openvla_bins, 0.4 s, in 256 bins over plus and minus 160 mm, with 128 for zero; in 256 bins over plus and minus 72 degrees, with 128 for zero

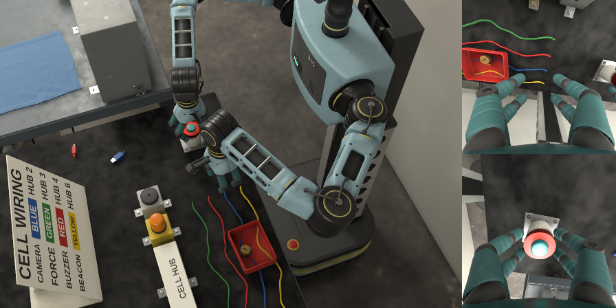R -112 -71 1640, 2 53 85, -86 45 -26, 44, tips 18 -30 131, 19 30 131, -19 30 131, -19 -30 131. L -22 59 1462, 2 53 85, -49 -74 47, 41, tips 19 28 131, 19 -28 132, -19 -28 131, -19 28 131. Base. Camera 2344, -2 -53 -85

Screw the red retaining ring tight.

128 128 128 127 89 65 100 128 128 128 128 128 128 128 128 128 128 128 128 128 128 128 128 128 128 92 128 128 128 128 128 128 128 128 128 128 128 128 128 128 128
